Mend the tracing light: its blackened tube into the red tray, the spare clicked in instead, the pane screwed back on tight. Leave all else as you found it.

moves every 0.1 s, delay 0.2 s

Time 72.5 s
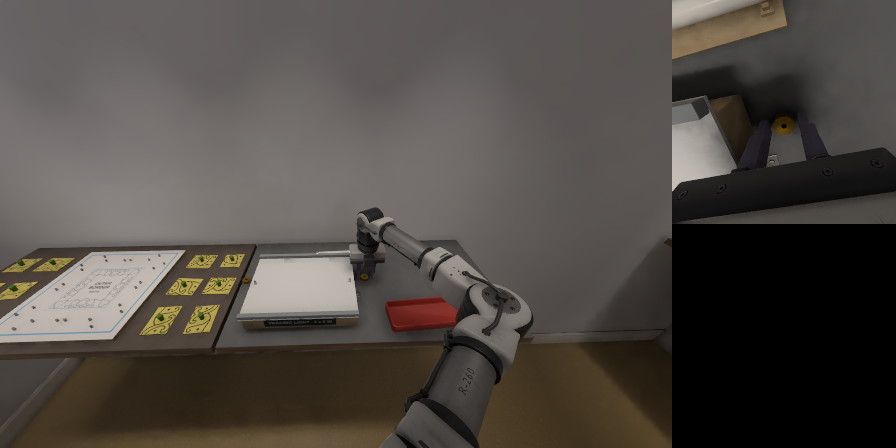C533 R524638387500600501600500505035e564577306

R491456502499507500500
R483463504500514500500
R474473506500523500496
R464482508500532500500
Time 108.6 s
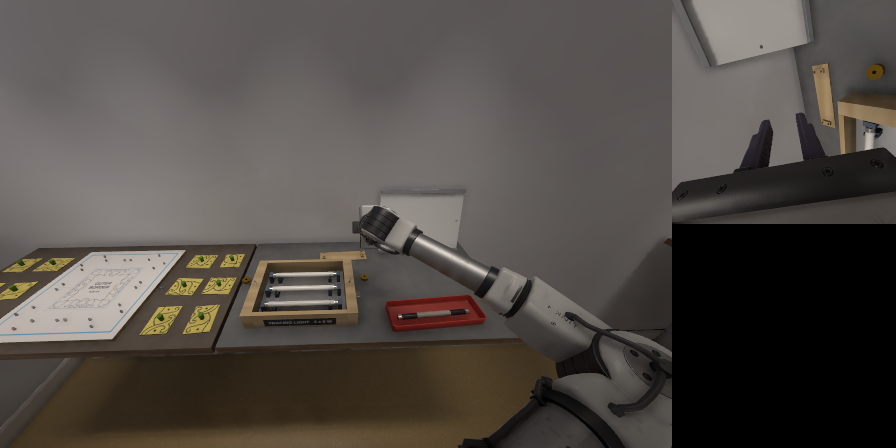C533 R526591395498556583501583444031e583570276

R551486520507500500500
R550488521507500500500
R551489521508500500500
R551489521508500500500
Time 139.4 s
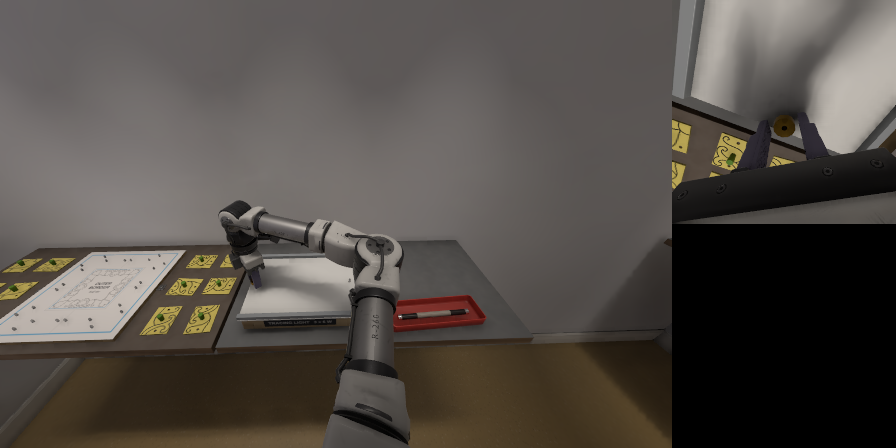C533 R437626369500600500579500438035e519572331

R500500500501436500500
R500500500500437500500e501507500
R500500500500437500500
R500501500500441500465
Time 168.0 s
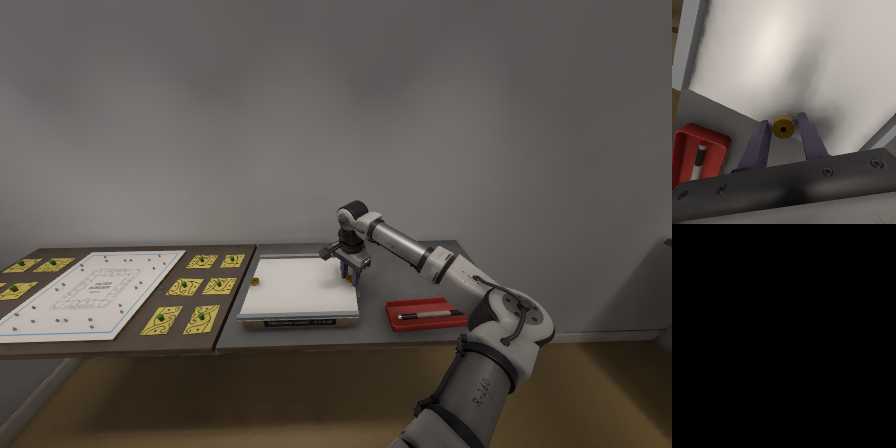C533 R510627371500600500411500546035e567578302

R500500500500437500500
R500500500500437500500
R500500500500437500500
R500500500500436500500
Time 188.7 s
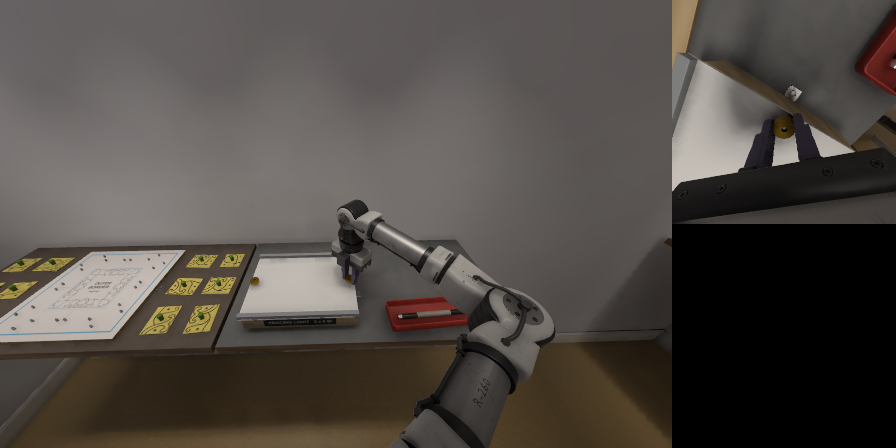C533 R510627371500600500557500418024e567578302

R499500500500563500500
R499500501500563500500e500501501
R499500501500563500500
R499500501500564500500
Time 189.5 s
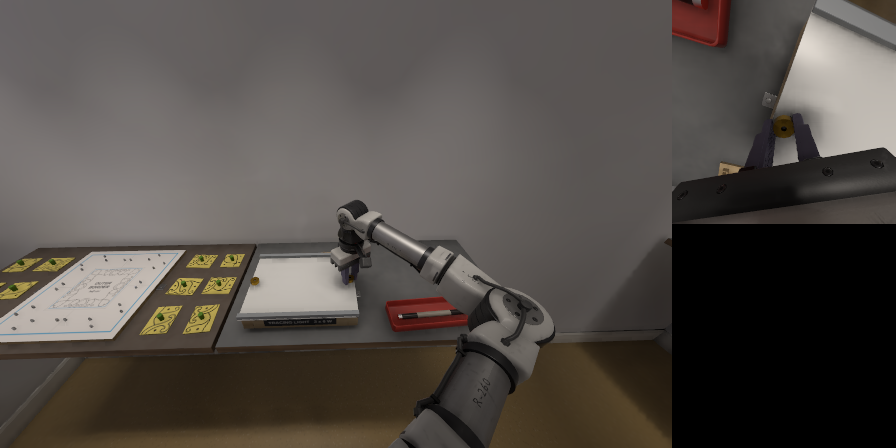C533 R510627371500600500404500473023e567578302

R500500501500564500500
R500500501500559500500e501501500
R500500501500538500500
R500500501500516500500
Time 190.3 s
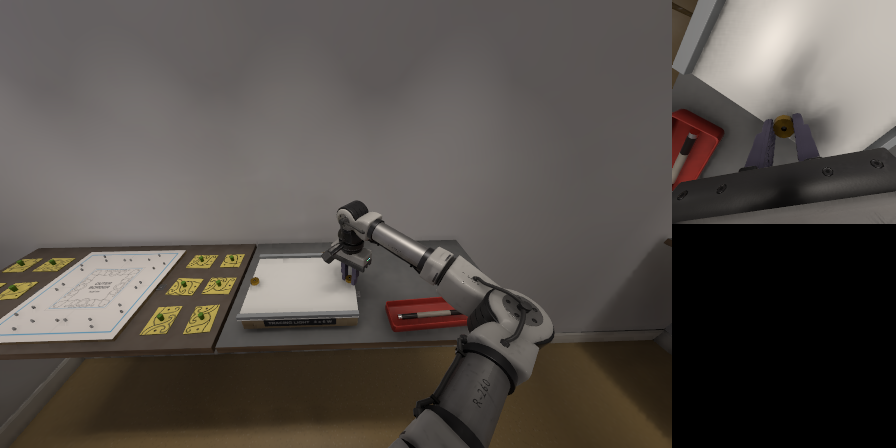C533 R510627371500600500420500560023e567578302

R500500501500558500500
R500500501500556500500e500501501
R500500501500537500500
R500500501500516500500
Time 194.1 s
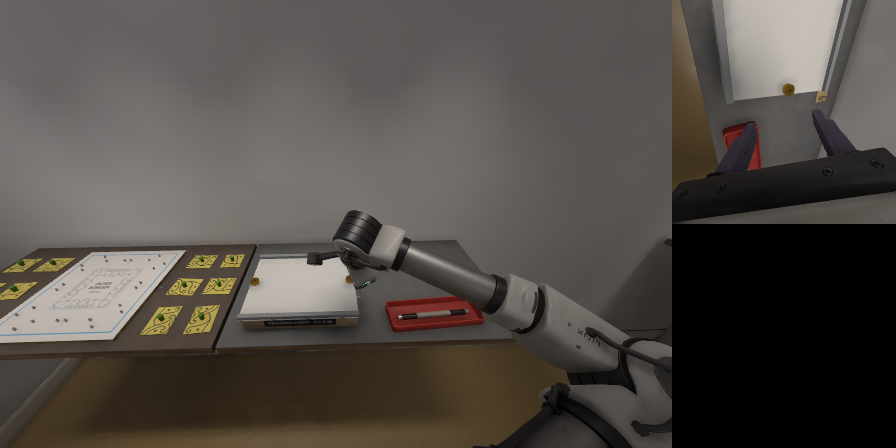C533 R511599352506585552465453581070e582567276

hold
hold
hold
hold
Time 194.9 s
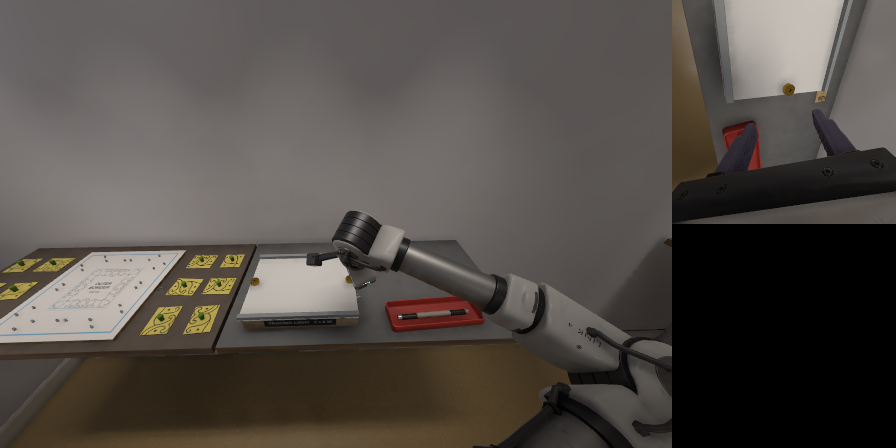C533 R511599352506585552465453581070e582567276

done
